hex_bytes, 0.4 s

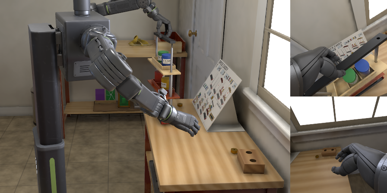R 168 583 1343, 25 71 66, 93 0 -36, 24, tips 13 21 104, 18 58 106, 3 58 105, -11 58 103, -23 60 91. L 102 371 2007, 3 98 -18, -99 0 -17, 22, tips 13 -21 105, 17 -55 106, 3 -55 105, -10 -55 102, -23 -51 92. Base. Camera 796, 0 33 94, 100 -1 0

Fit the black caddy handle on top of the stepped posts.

800800800800800800B408008008008008008008008008008008008008008008007FE81280E7FB7F980DEAD80B7A07E08038247F680580B7FB7FF7F4805800800800800800800
